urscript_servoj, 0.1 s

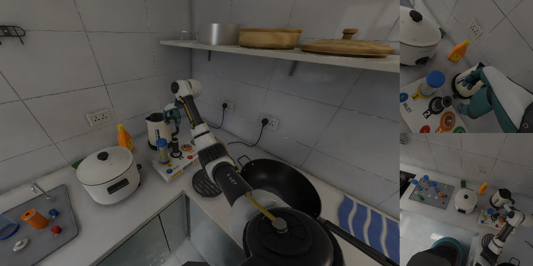R joints 59 31 73 42 -98 -27, 612 -421 1075, 2 -1 -100, 92 40 2, 38, tips 15 20 124, 24 73 125, 6 74 125, -10 40 66, -22 39 59. Torso joints 347. Base. Head -45 34. Camera 73 -69 1465, 56 -59 -58, -71 -71 2
servoj([1.0303, 0.5330, 1.2717, 0.7275, -1.7074, -0.4680])
rq_move(153)
set_thumb([0.015, 0.020, 0.124])
set_index([0.024, 0.073, 0.125])
set_middle([0.006, 0.074, 0.125])
set_ring([-0.010, 0.040, 0.066])
set_little([-0.022, 0.039, 0.059])
set_torso([0.347])
set_base([0.000, 0.000, 0.0000])
set_head([-0.7867, 0.5913])

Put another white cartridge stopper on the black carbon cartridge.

servoj([1.0304, 0.5269, 1.2764, 0.7205, -1.7102, -0.4651])
rq_move(154)
set_thumb([0.015, 0.021, 0.124])
set_little([-0.021, 0.040, 0.060])
set_base([0.000, 0.008, 0.0274])
set_head([-0.7855, 0.5916])
